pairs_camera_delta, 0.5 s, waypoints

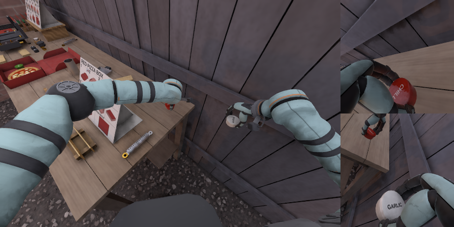R 252 28 508, -2 63 78, -31 -74 60, 39, tips 13 11 104, 18 64 106, 4 62 105. L 0 -44 656, -1 63 78, 14 77 -62, 39, tips 13 -14 104, 18 -65 105, 3 -65 105. Base. Head -8 44. Camera 552, 1 -63 -78

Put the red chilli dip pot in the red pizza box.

R: position x=+0 y=+0 z=+0 grip=-15 thumb thumb_x=+1 thumb_y=+16 thumb_z=-2 index index_x=-1 index_y=-11 index_z=-2 middle middle_x=+0 middle_y=-5 middle_z=-1 | L: position x=-33 y=+25 z=-106 rotation rx=-0.4 ry=+0.3 rz=+0.4 grip=-15 thumb thumb_x=+1 thumb_y=-19 thumb_z=-4 index index_x=-1 index_y=+14 index_z=-3 middle middle_x=+1 middle_y=+6 middle_z=-1 | base forward=+0 left=+0 turn_left=+0.0
